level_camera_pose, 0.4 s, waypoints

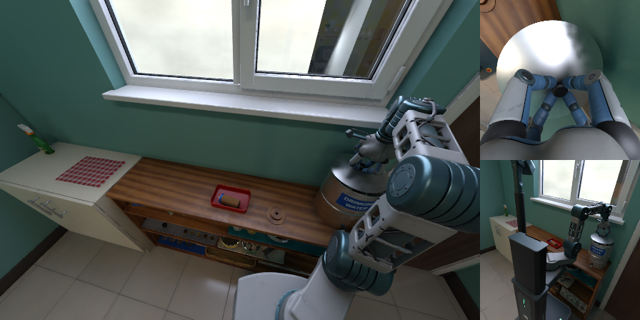R 485 445 453, 14 97 19, 98 -17 13, 22, tips 0 -21 154, 20 0 155, 0 20 155, -20 0 155. Base. Camera 767, 0 67 74, 100 0 0
R621611363514597519598483513022t500500500i500500500m500500500r500500500 B500500500

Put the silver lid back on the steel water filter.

R625616363515597519598483510007t500513493i478496487m500479488r523496486
